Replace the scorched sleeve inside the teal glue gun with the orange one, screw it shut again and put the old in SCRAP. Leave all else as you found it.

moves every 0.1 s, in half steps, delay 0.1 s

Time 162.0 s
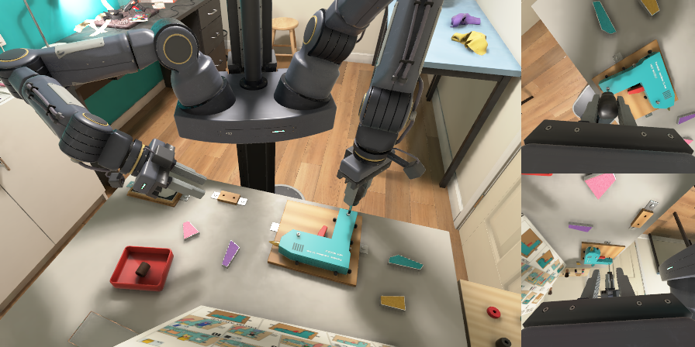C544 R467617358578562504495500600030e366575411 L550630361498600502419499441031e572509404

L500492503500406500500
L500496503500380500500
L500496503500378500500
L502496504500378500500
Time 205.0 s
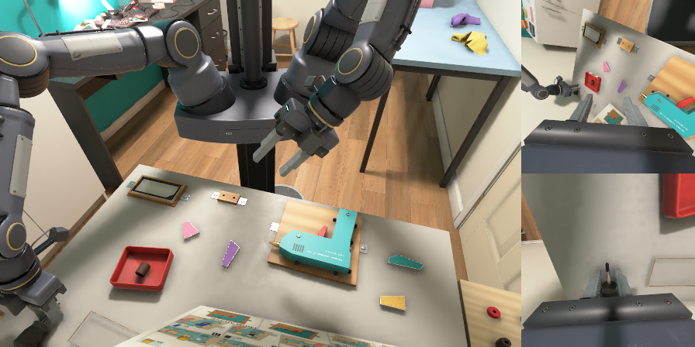C544 R391655308496599487596500472025e387558384 L501601357436577493576564504056e569503412

hold
R502484504e496496505
R503464505500500500536e494484511
R502440507
R504424508
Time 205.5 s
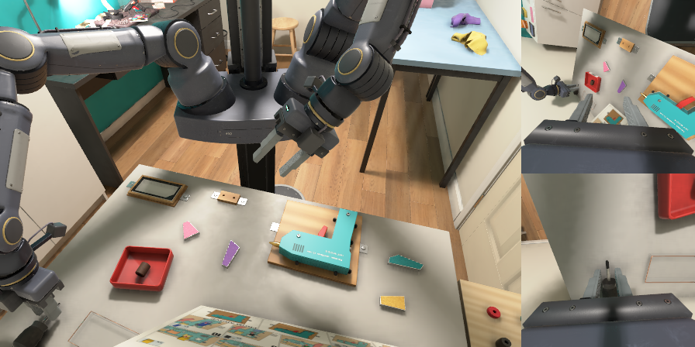C544 R391651308496599487596500472025e386557385 L501601357436577493576564504056e569503412

R504410508
R504404508
R502424507
R502450504
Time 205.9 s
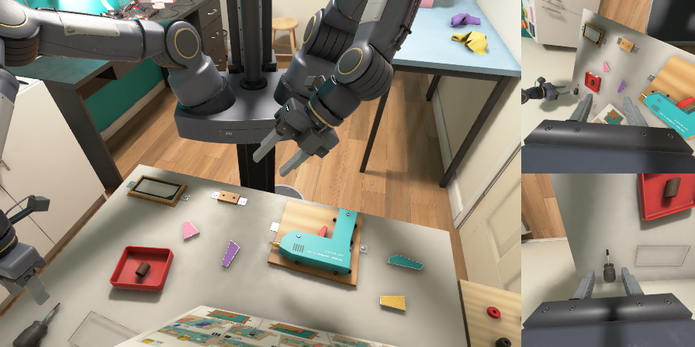C544 R392632310496599487596500472056e387545389 L501601357436577493576564504056e569503412

R502472501e498494506
hold
hold
hold
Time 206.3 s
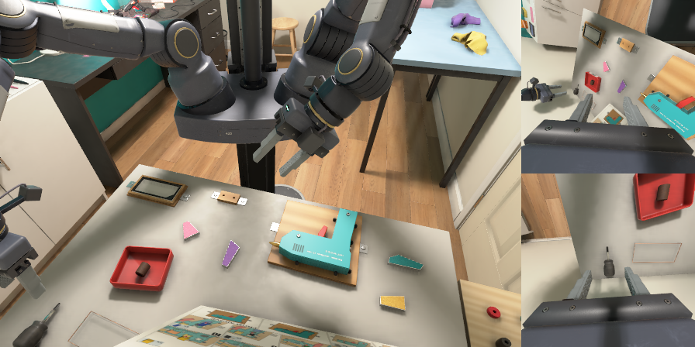C544 R392628310496599487596500472061e386542391 L501601357436577493576564504056e569503411

hold
hold
hold
hold
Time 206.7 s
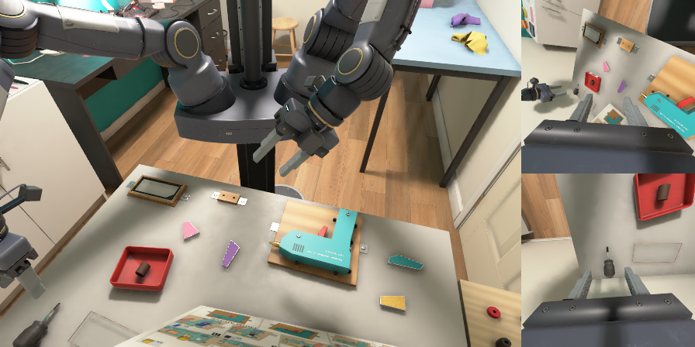C544 R392628310496599487596500472061e386542391 L501601357436577493576564504056e569503411

hold
hold
hold
hold
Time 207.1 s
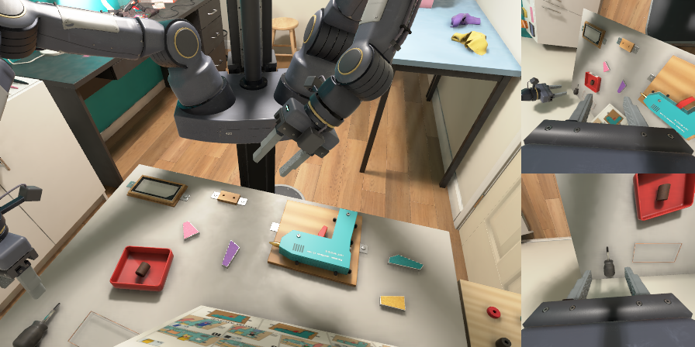C544 R392628310496599487596500472061e386542391 L501601357436577493576564504056e569503411

done
